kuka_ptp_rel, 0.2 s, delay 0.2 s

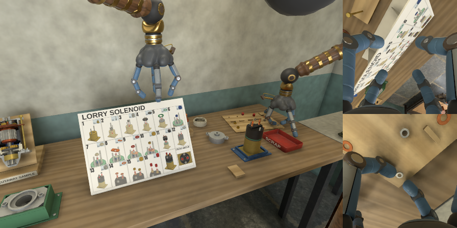R joints 58 81 -129 106 -112 57 -18, 552 -332 14, -1 0 -100, -25 -97 0, 24, tips 0 -22 163, 144 0 159, 0 22 163, -146 0 157. L joints 78 98 -99 129 -90 78 -49, 505 384 319, 0 0 -100, -17 -99 0, 83, tips 0 51 179, 52 0 179, 0 -51 178, -52 0 179. Torso joints 457. Base. Camera -191 553 569, 86 -28 -43, -32 -95 -3

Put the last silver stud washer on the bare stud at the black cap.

R: PTP_REL {A1 -0.05, A2 -0.07, A3 -0.04, A4 -0.11, A5 -0.02, A6 -0.04, A7 -0.02}
R: GRIP(22.1)
R: SET_thumb({thumb_x 0.0, thumb_y 2.2, thumb_z -0.2})
R: SET_middle({middle_x 0.0, middle_y -2.0, middle_z -0.3})
L: GRIP(83.3)
